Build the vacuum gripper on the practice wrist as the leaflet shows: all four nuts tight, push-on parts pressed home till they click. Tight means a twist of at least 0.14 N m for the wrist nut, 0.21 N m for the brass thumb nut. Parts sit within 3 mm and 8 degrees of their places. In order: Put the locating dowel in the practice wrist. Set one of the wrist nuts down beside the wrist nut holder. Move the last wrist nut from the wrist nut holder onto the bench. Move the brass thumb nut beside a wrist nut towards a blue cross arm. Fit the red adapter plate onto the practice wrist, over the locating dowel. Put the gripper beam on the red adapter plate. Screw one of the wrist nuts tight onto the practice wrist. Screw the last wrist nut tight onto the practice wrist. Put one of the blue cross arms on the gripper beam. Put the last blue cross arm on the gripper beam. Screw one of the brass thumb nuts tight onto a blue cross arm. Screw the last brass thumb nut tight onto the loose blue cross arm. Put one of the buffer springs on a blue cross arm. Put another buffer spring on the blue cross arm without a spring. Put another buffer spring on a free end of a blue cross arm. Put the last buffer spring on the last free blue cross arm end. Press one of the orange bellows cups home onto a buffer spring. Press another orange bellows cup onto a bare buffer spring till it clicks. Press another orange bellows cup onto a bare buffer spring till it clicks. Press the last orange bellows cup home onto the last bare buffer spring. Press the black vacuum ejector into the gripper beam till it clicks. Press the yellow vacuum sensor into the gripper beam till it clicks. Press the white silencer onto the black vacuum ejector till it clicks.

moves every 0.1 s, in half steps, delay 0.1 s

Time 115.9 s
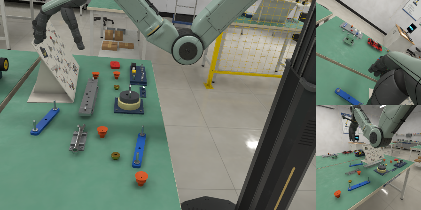C528 R427567470499600500401499513115t519487648i527625649m505626650r484626645e527560474

hold
Rm500498500
Ri497500500m500477498r500488501
Ri495500500m501448482r500451492
Ri493500499m502435455r502430465
Rm502453450r503440438
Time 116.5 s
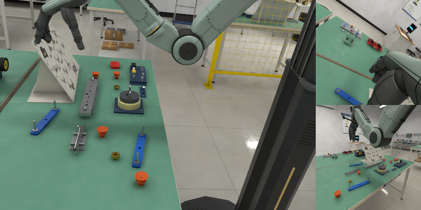C528 R427567470499600500401499513099t519487648i524624649m506586640r483592643e527560474

Rm502480464r504472445
hold
Rm500498492r500500491
Ri500501500m500500494
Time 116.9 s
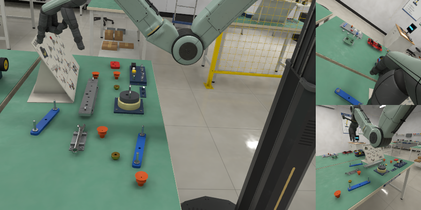C528 R427567470499600500401499513081t520487647i520621650m508553595r487548582e527560474

R507504515t500503501i500497500m500500496
R517510536500502500500t500507501i500494500r500500499
R529518560t500510501i500491500
R537524578498502501500t500511500i500490500
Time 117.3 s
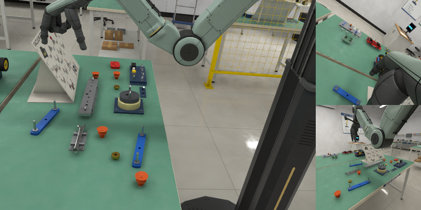C528 R431569477499600500401499514070t520494649i520614650m508553590r487548580e531563478

R542526589501504502500t500510500i500490500
R543528591501504502500t500510500i500489500
R543528591500504500500t500511500i500489500
R543530591500504500500t500511500i500489500
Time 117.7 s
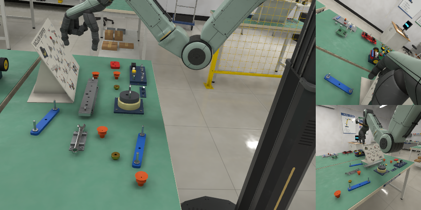C528 R439574495498600500401498516053t520505649i520602650m508553590r487548580e538567484

R541528592t500511500i500489500
R542528594501504502500t500510500i500489500
R544528593t500510500i500489500
R543528591500504500500t500510500i500489500
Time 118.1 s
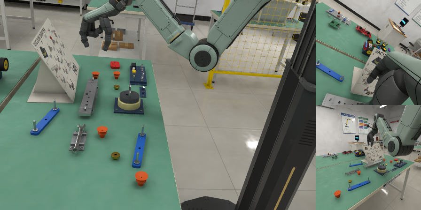C528 R448580516497600500402497519033t520518649i520588650m508553590r487548580e547570490

R543528591502504499500t500510500i500495500
R543528591503504501500t500510500i500495500
R543528591501504502500t500503499i501493499m500500499
R543528591t501516496i503479495m500500497r500500497
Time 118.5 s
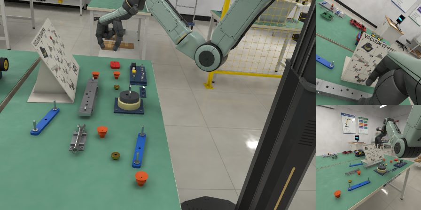C528 R457587536497600500402497521017t520530649i520580650m508552590r487548580e554572496

R544528593501504502500t500501500i499500500m500500501r499500500
R544528593t500501500i500502500m500500501r500500501
R543528591503504501500t499495502i498511502
R541526592503504501500i499505501
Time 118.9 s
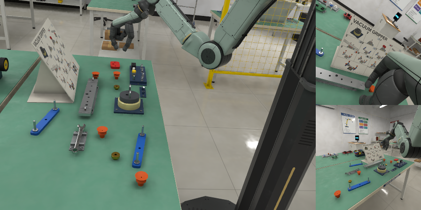C528 R468594560496600501403496524011t520534648i521575649m508553590r487548580e559572503

R541528592500504500500
R543528591500504500500
R543526591501504502500
R544526593503504501500
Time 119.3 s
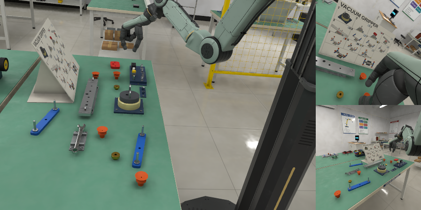C528 R477600580495600500404495526014t519533649i520578650m508553590r487548580e560570512

R542526589503504501500
R539526581501504502500
R531520568501504502500
R523512549
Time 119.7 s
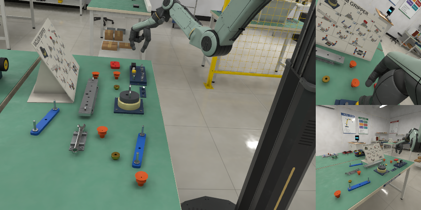C528 R485606599494600501404494529014t519533649i520578650m508553590r487548580e561566521

R514508527
R505502509
hold
hold
